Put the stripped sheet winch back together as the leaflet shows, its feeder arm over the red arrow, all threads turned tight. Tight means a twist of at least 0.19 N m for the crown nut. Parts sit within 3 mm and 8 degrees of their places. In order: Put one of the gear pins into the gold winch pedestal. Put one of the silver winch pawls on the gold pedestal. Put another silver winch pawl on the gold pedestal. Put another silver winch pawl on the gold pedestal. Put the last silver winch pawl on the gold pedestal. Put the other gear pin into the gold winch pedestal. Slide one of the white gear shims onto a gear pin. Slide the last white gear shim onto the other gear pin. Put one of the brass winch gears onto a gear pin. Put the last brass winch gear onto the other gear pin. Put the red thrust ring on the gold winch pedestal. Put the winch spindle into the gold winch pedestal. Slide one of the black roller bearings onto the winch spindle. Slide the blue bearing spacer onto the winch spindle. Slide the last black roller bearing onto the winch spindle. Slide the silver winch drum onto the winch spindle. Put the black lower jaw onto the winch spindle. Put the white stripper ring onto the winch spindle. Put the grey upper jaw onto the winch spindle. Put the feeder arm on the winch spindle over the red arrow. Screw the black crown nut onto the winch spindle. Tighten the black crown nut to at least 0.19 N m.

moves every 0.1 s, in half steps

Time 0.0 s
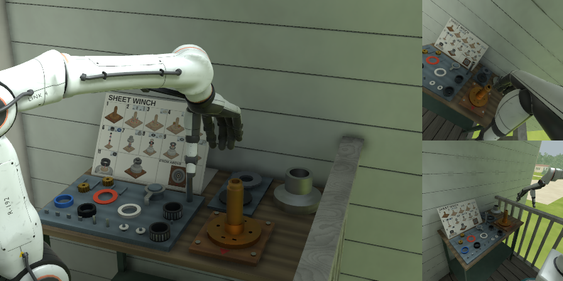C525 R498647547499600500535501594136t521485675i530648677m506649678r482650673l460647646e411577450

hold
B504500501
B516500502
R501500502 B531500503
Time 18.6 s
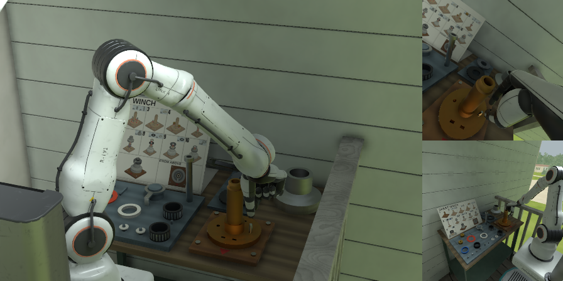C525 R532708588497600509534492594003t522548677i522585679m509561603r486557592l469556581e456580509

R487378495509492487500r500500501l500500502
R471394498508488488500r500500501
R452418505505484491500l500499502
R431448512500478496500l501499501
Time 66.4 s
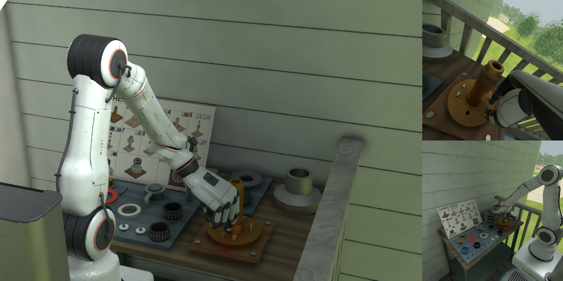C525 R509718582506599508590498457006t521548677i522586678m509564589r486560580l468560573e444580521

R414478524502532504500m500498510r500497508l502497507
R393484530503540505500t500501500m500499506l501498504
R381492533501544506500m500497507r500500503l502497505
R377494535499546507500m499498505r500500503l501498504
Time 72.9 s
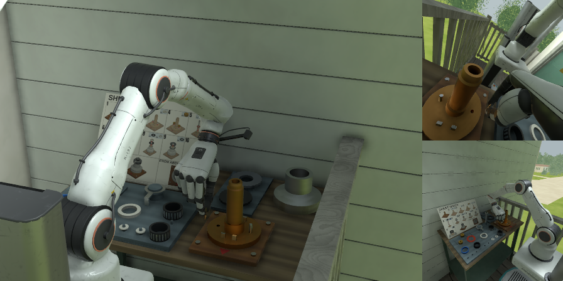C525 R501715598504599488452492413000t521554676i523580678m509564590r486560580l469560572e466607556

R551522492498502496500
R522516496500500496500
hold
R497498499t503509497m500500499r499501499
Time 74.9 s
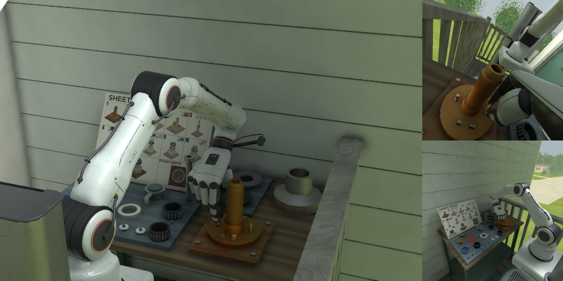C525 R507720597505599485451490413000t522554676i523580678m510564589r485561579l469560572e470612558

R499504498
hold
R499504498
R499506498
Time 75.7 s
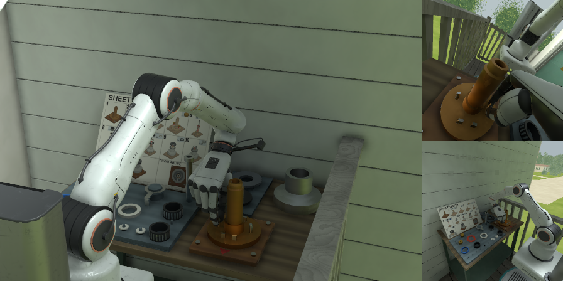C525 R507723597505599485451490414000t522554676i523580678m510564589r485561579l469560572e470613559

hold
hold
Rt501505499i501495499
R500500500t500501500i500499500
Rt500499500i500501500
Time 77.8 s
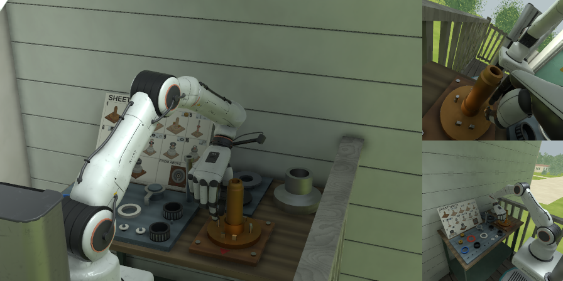C525 R508718597505599486451490413003t521549676i522584678m509562605r486557593l469556585e470611558

hold
Ri500501500
Rt500494502i499509502
Rt500476504i498528504
Rt500455502i498547501
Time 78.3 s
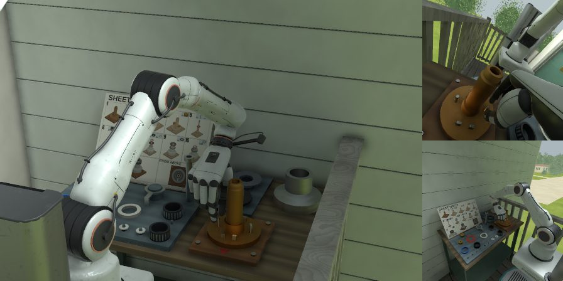C525 R508718597505599486451490413010t521545678i522590680m509562606r486557594l469556585e470611558

Rt501450498i500547496
Rt501464496i501534494
Rt500479496
hold
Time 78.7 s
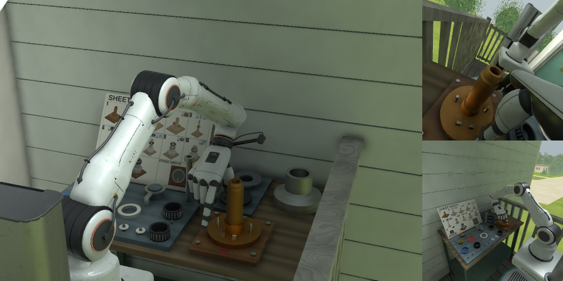C525 R508718597505599486451490413095t522488676i521648676m509561606r486557594l469556585e470611558

hold
R495494498t500502501i500498501
R490490498t500504501i500497501m500500499r500500499l501500499
R486490498500498500500t500508502i500494502m500500496r500500497l501500497
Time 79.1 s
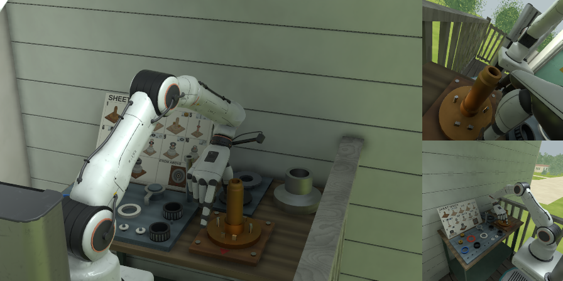C525 R507718597505599486451490413097t521486676i521647677m509561606r486557594l469556585e469610558

R483494497t500504501i500497501m500501500r500499500l501500500
R481494498498498501500i500496501m500500501r500500501l500500501
R479494497498496501500t500502500i500495501m500500501r500501500l500500501
R477496498t500499500i500499500m500500501r500500501
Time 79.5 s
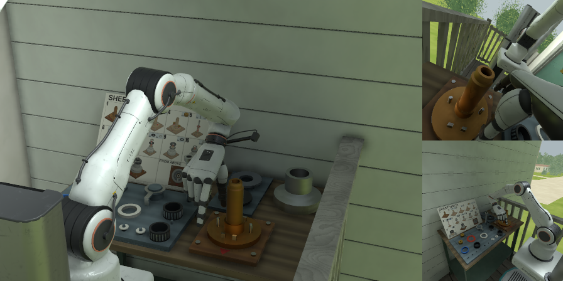C525 R503716597505599485453489412089t521491677i522640679m509562605r486557593l470556584e467609557

R475498498500498500500t500505500i500497500r500500501
R475500498500496500500t500507499i500497499
R475498498500496500500t500508499
R474498497500496500500t500502499i500497499
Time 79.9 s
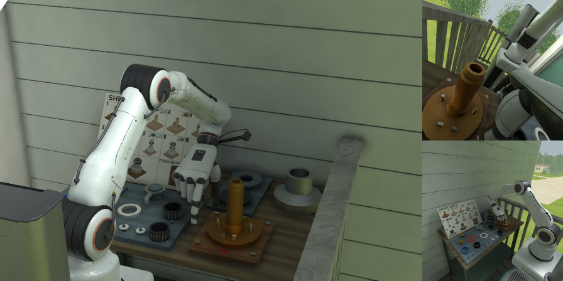C525 R497716597506599485455489411078t521499677i522636678m509562606r486557594l470556584e464606557

R474500497500496500500t500505500i500495500
R472500497500496500500i500494500
R472498497500496500500i500496501m500500499r500500499
R474498497501496502500t500507501i500493501m500500497r500500497l500500498
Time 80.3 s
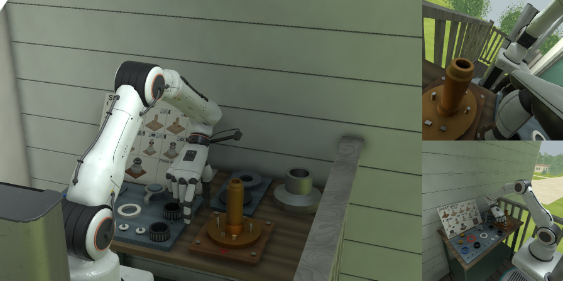C525 R492716596507599485458490410071t521504677i522630678m509562605r486557594l470556584e460604556

R474500497501496502500t500504500i500495500m499500500r499500500l500500501
R472500497500496500500t500503500i500498500m500500501r500500501l500500501
R471500496500496500500t500502499i500498499
R472500497501496502500t500503500i500496500
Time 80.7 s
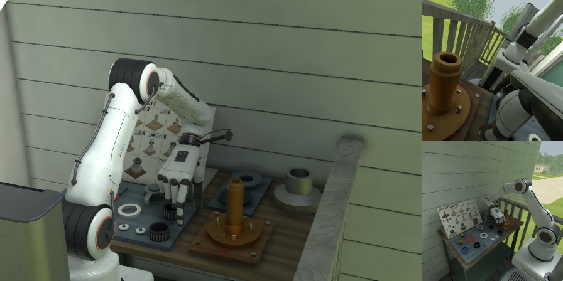C525 R486717596507599486461490408063t521509677i522625678m509562605r486557594l469556585e457602556

R472500497501496502500t500504500
R472500497500496500500t500505500i500495500
R471500496500496500500
R471500496503494501500t500504500i500496500
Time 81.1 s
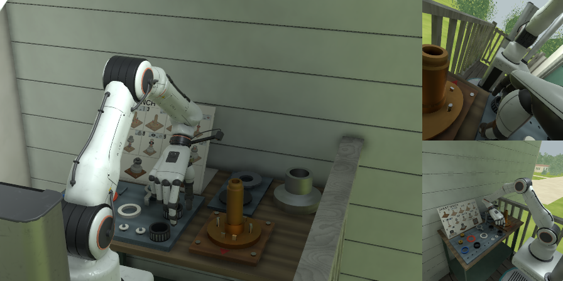C525 R480717595508599486464490407055t521514677i522619678m509562605r486557594l469556585e454601555

R474500497503494501500t500504500i500495500
R471500496t500504500
R472500497500496500500t500504499i499495497
R472500497503494501500t500504498i499495494
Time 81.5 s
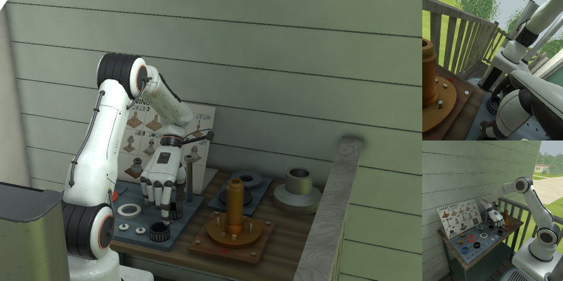C525 R474717595508599487468491406047t522519676i522613677m509562605r486557594l469556585e451599554

R471500496503494501500t500505495i500495491
R473500495t500504493i501496491
R471502496503496501500t500505489i501496491
R472500497503496501500t501505488i501496491
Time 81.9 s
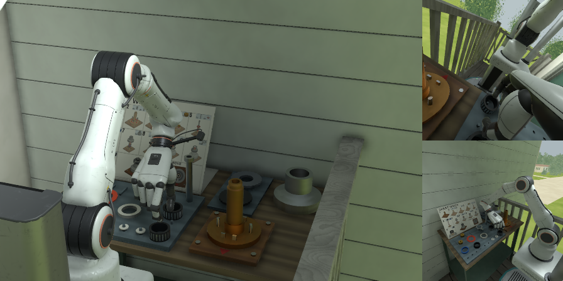C525 R468718595509599489471492405037t522526668i522605665m509562605r486557594l469556585e447597553

R474500497503496501500t501505489i501496491
R474500497503494501500t501505491i501496494
R474500497t501504495i501496498
R473500495503496501500t501503498i501495500
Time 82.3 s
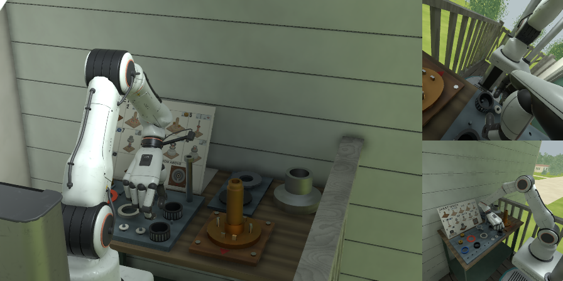C525 R463718595509599491475494403028t523532656i523600656m509562605r486557594l469556585e444596552

R475502494503496501500t501505500i501495500
R474500497503494501500t500502500i500495500
R474500497503494501500t500504500i500495500
R473502495503496501500t500504500
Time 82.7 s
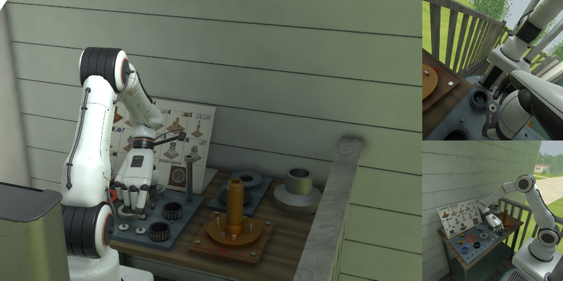C525 R456719594509599493479496402020t524536655i524593657m509562605r486557594l469556585e441594550

R469506495504496500500
R463512495504494500500t500503500
R463516495505492502500t500499500
R476510496t500501499i500497499m500500499r500500499l501500499
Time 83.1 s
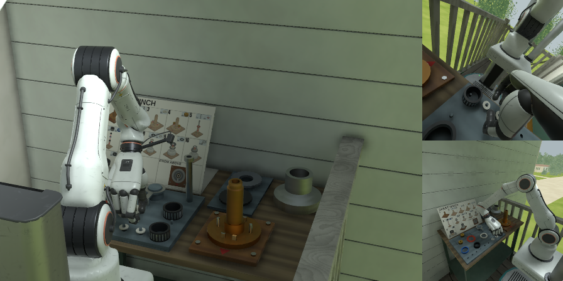C525 R449722594510599497483499401015t524540655i524592657m509562605r486557594l469556585e438593549

Rt500501500i500499500m500500501r499500500l501500500
Rt500502500i500499500m499500500
Ri500501500m500500501r500500501
Rt500501500
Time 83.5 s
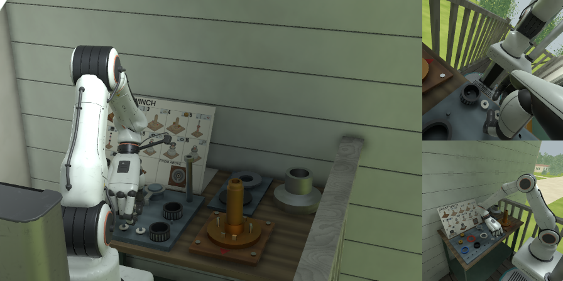C525 R448722593509600498483499401014t524541655i525591656m509562605r486557594l470556585e437593549

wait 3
R503500496
hold
R501498497
hold
hold
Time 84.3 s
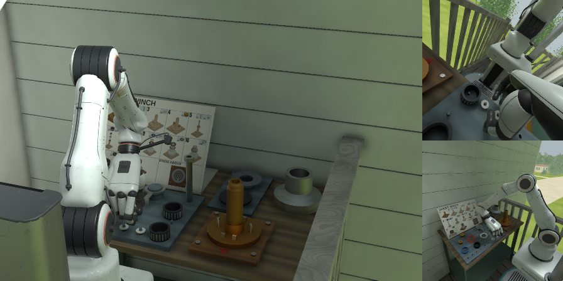C525 R448722593509600498483499401013t524542655i525591656m509562606r486557594l470556585e437593549

hold
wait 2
R508514489
R513530481
R513538481
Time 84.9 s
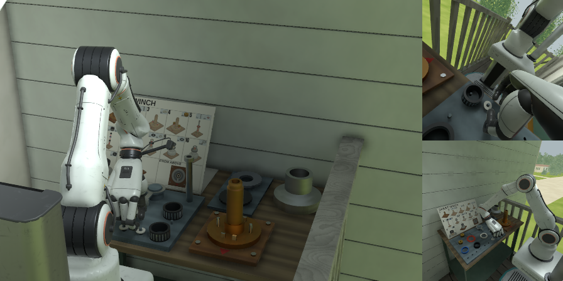C525 R450727591509600497483499401013t524542655i525591656m509562606r486557594l470556585e438594550

R509534487t500503500i500497500
R506522493502498499500t500505500i500495500
R503508496
Rt500503500i500495500
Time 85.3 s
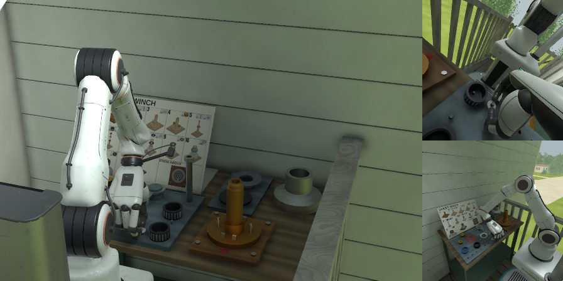C525 R450731590509600498484500401007t524546655i525587657m509562606r486557594l470556585e439595552

R501498497t500502500i500495500
Rt500499499i500499499m500500499r500500499
Rt501501498i501497498m500500496r500501496l500500497
Rm500499495r500500496l501500496
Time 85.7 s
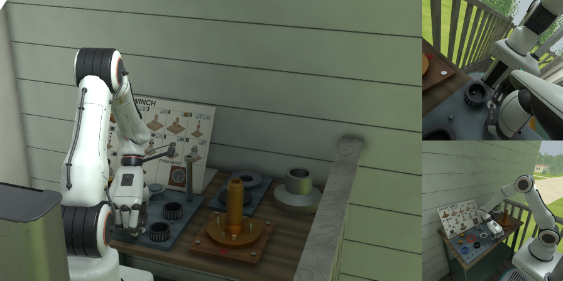C525 R450731590509600498484500401007t524546654i525587657m509562604r486557593l470556584e439595551

Rt501503499i501495498m500500495r500500496
Rt500503499m500500495r500500496l501501496
Rm500500496r500500496
Rm500500496r500501496l500501497
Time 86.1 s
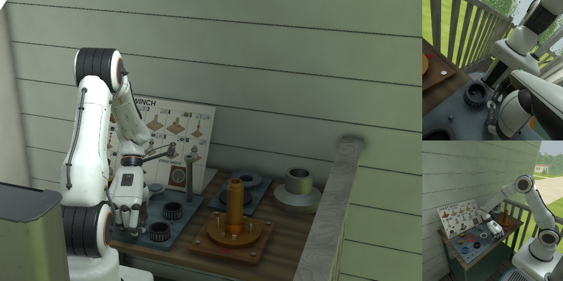C525 R450731590509600498484500401007t524546654i525586657m509561597r486557586l470557578e438595551

Rm500500496r500501496l500501497
Rm500501496l500501497
Rr499501497
R502496499
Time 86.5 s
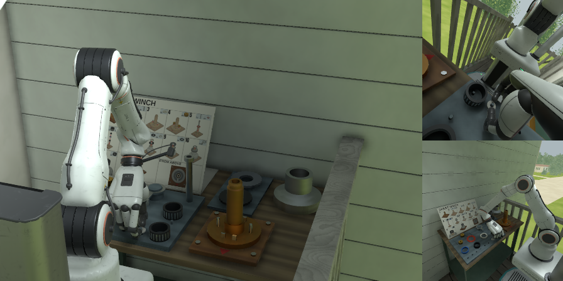C525 R450731590509600498484500401007t524546654i525586657m509562592r486558582l470558575e438595551

R502480499m500501499r499502499l500501499
R504462500501502502500
R517450508501508502500
R535446513500512500500
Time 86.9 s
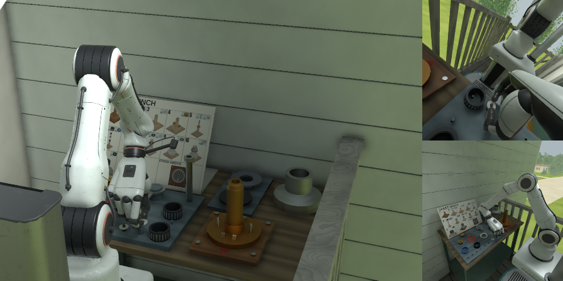C525 R453723591509600498481500402008t524545654i525586657m509563592r485560582l469559574e439592548

R565458516499516498500
R593476514497520499500
R611490510498520501500
R621494508500520500500
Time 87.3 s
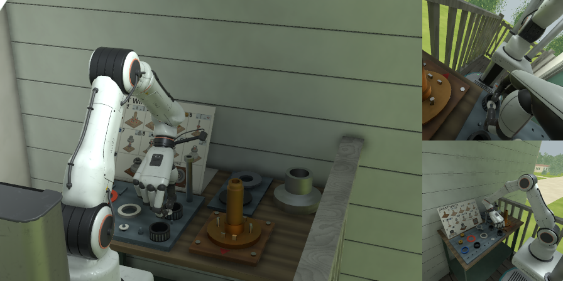C525 R473718595507600496467499405008t524545654i525586657m509563592r485560582l469559574e448594549

R622500505499518498500
R622502505499518498500
R614506504499516498500
R604508500501514497500
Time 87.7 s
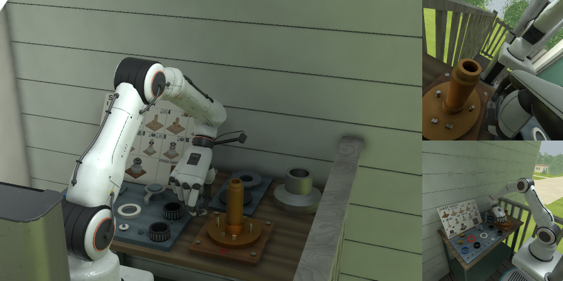C525 R498718597506600495455498410008t524545654i525586657m509563592r485560582l469559574e461601553

R576514498501510497500
R549518497501508497500
R522514496
hold
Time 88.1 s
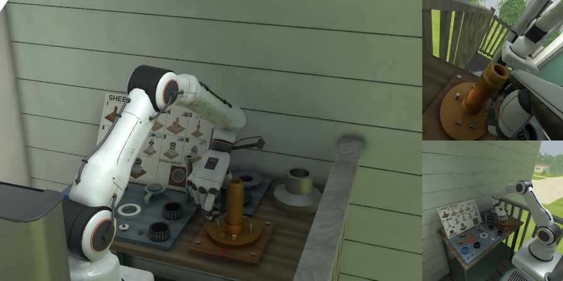C525 R507722596506600495451498413008t524545654i525586657m509563592r485560582l469559574e469607554

R497498499
hold
hold
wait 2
R497498499
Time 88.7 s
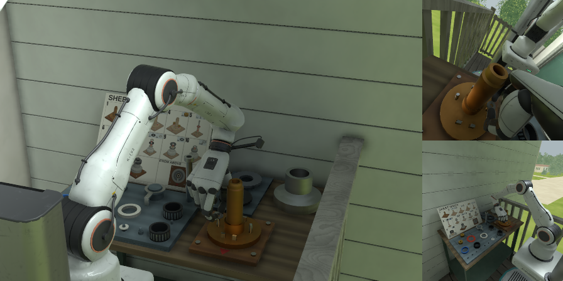C525 R507721596507600495451499413008t524545654i525586657m509563592r485560582l469559574e468606554

hold
hold
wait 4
R499500498
R499504498
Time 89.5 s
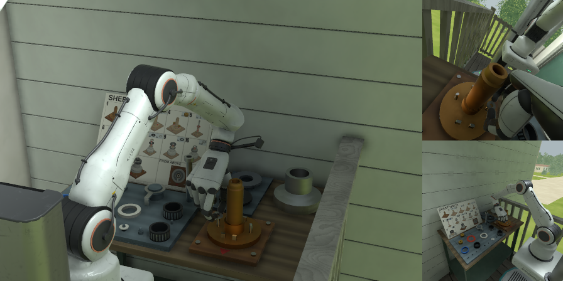C525 R507722596507600495451499413008t524545654i525586657m509563592r485560582l469559574e468606554

R499508498499500503500
R499508498
R501508497500500500500
R499508498
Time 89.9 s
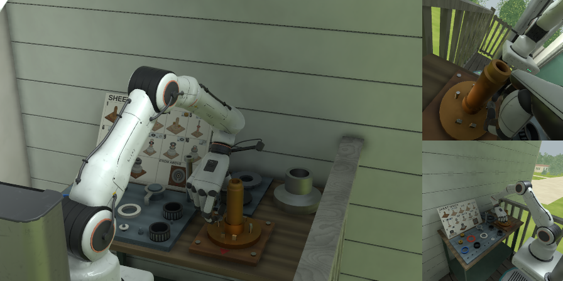C525 R507724596506600494451498413008t524545654i525586657m509563592r485560582l469559574e469608555

R499508498
R499508498
R499510498
R499510498
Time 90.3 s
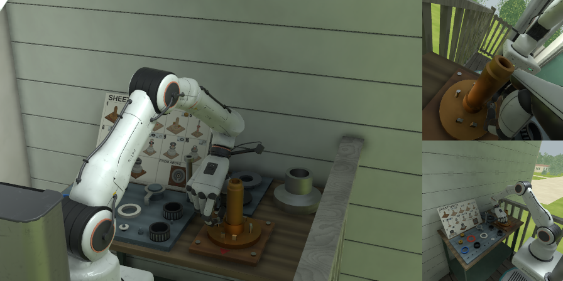C525 R507726596506600494451498413008t524545654i525586657m509563592r485560582l469559574e469609556

R499510498
R499510498
R499510498
R499508498
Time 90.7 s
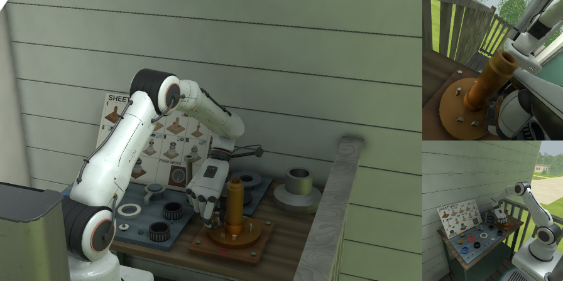C525 R507729596506600494451498413008t524545654i525586657m509563592r485560582l469559574e470610557

R499506498
hold
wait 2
R500500500t500502499i500498499
Rt500499500i500499500
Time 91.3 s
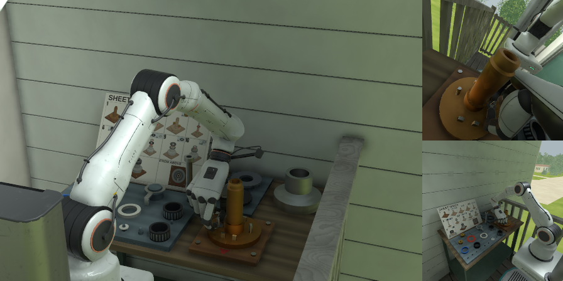C525 R507729596506600494451498413008t524545654i525586657m509563592r485560582l469559574e470610557

R499500498i500501500
Rt500498500i500502500
Rt500497500i500504500
Rt500497500
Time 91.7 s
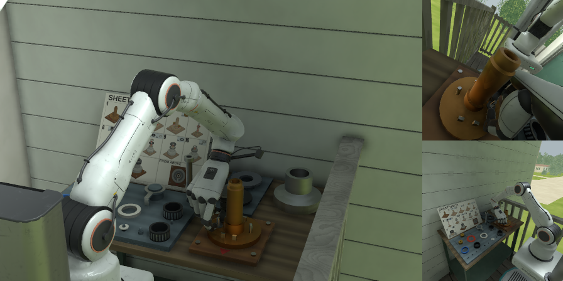C525 R507730596506600494451498413011t524543654i525588657m509563592r485560582l469559574e470610557

Ri499503500
Ri499502500
R499496498
R499476498i500501500
R499456498t500501500i500501500m500499504r500499503l500499502
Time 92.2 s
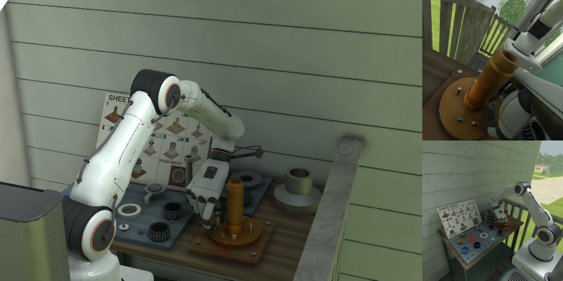C525 R507728596506600494451498413015t524541654i524591657m509563592r485560582l469559574e469609556

R490452498500496500500m500499508r501497505l499499502
R475464498497488499500m500499510r501496505l501497505
R443476500497472499500m499500508r500497505l501499504
R412482501495456498500i500499500m499500505r500500503
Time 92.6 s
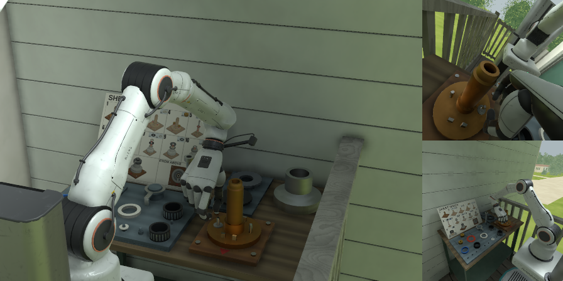C525 R503720596507600495457498410014t524542654i525592657m509562601r486556587l469556578e463603554

R385488499495444498500m500500503r500500503l500500502
R372494495496436500500r500500503l500500502
R364498493496432502500r500500503l500500502
R367498494496430502500r500501502l501500502
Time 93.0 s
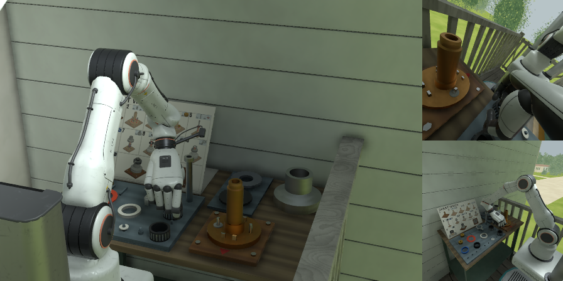C525 R475719596510599496507496400013t524542654i525591657m509562605r486556592l469557582e444594550

R369498493499428503500r500501502l501500502
R368500491502426504500
R380502489503430505500l500499501
R388506491503436507500l500499501
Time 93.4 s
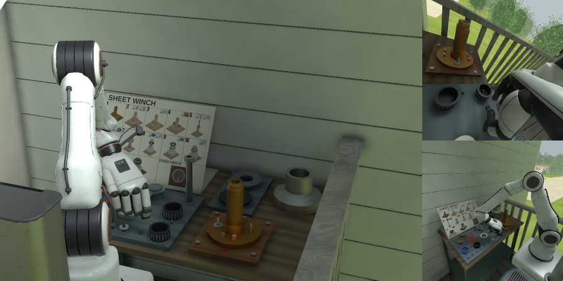C525 R446719594510600503559496419013t524542654i525591657m509562605r486557594l470556584e428588540

R420512493503452505500
R450518497503468505500
R477512498
R496502497502498504500
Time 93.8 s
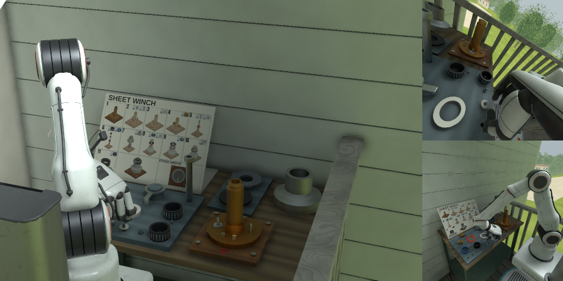C525 R433722593507600506578499437013t524542654i525591657m509562605r486557594l470555584e422586536

hold
hold
hold
hold
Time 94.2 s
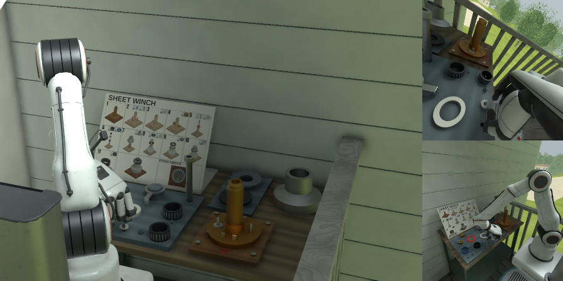C525 R433722593505600507578500437013t524542654i525591657m509562605r486557594l470555584e422586536

hold
R504498500
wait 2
R501500497
hold
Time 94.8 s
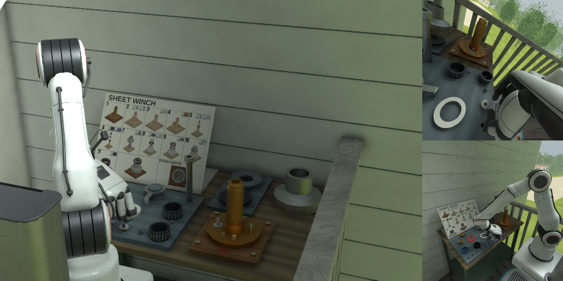C525 R434722594505600507577500437013t524542654i525591657m509562605r486557594l470555584e422586536

hold
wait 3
R513514499
R524528500
R522538501499500498500
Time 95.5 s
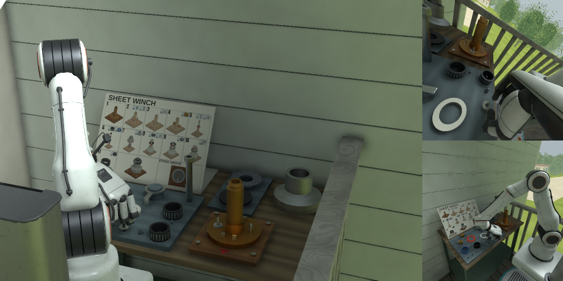C525 R436725594505600506577500437013t524542654i525591657m509562605r486557594l470555584e423587538

R513534500t500503500i500497500
R506522499t500505500i500495500
R504506498i501495500
Rt500503500i501495500
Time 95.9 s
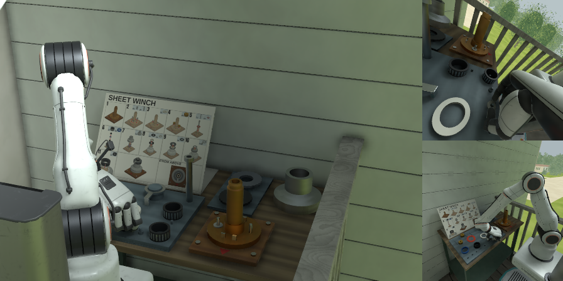C525 R438731594506600506577499437008t524545654i525588657m509562605r486557594l470555584e422589542

Rt500497500i500499500
Rt500500499i500498498m500500499r500501499l501500499
Rt500502499i500497498m500500495r500500496l501501496
Rt501504499i501496499r500500496
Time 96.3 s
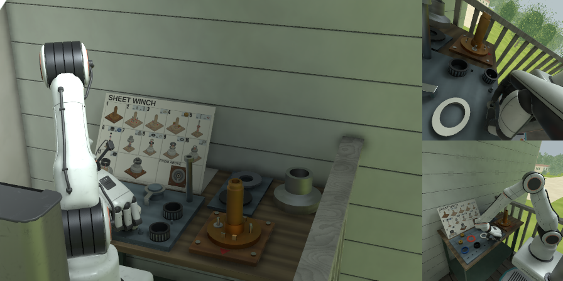C525 R438731594506600506577499437008t524545654i525586656m509562603r486557592l470556583e422589542

Rm500500495r500500496l501501496
Rm500500496r499500496l500501497
R502500499i500496498m500500496r499500496l500501497
Rm500500496r500501496l500501497
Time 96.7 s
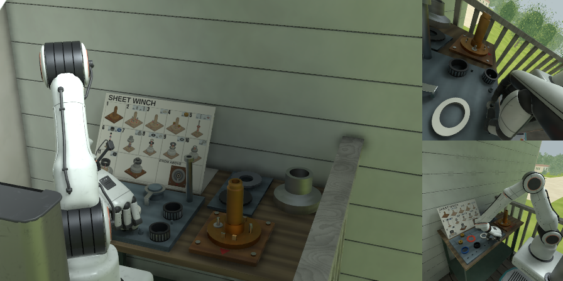C525 R438730594506600506577499437007t524545655i525585657m509562597r486557587l470557578e422589542

Rm500500496r500501496l500501497
hold
Rm500501497r499502498l500500498
R501498497
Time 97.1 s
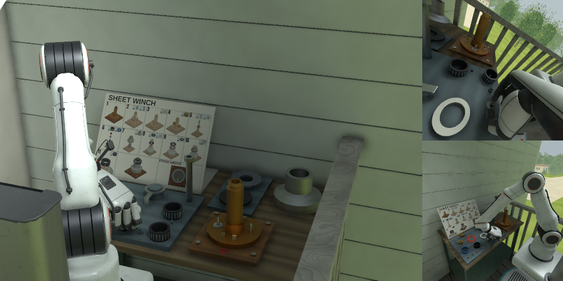C525 R438730594506600506577499437008t524545655i525585657m509562592r486558583l469558575e422589542

R504484498500498500500
R507466497501496502500r500502499
R522452496499484503500
R541448494498468505500
